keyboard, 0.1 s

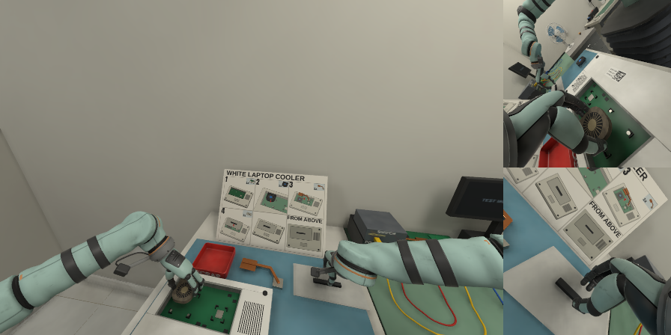R 224 492 375, 0 100 2, 22 -2 98, 24, tips 13 21 104, 18 58 105, 3 57 105. L -185 472 327, 0 100 0, -98 0 21, 50, tips 13 -7 105, 17 -70 105, 4 -70 105. Base. Camera 541, 0 35 93, 100 1 0

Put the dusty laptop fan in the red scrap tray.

R> x1 L> d3 r2 w7 q3 x14
